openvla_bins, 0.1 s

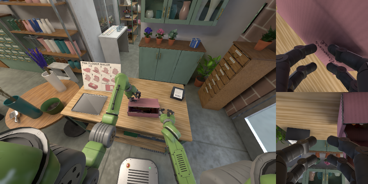R 212 156 705, 19 -21 96, -98 -9 17, 16, tips 18 -16 146, 18 17 147, -18 16 147, -18 -17 147. L -19 46 763, 33 47 82, -73 68 -10, 17, tips 18 17 147, 18 -16 146, -18 -17 146, -18 16 147. Base. Camera 773, 0 -65 -76

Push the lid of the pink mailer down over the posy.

129 129 127 125 128 140 34 128 128 128 128 128 128 128 128 128 128 128 128 128 134 129 128 128 128 38 128 128 128 128 128 128 128 128 128 128 128 128 128 128 128
